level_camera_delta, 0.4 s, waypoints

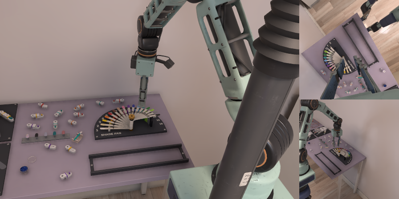R 29 623 875, 0 100 0, -7 0 -100, 36. Base. Camera 1626, 5 58 81, 100 -9 0

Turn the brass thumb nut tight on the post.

done
